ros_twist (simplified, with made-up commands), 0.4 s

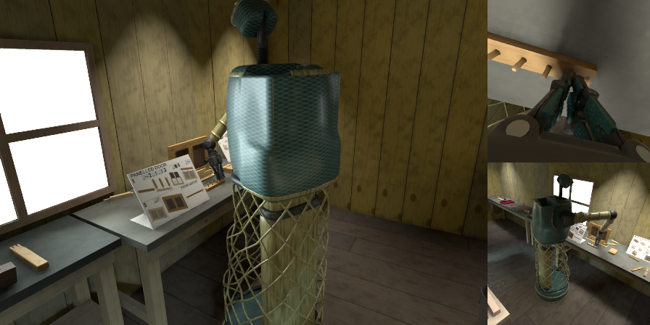R 670 -111 55, -32 -12 -94, 37 -93 0, 7. Base. Camera -1017 829 738, 79 -53 -29, -57 -82 -4

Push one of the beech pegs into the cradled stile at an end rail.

twist: {linear: {x: 0.006, y: -0.002, z: 0.062}, angular: {x: 0.03, y: -0.18, z: 0.00}}
gripper: {position: 0.000}
cmd_vel: {linear: {x: 0.000, y: 0.000}, angular: {z: 0.000}}
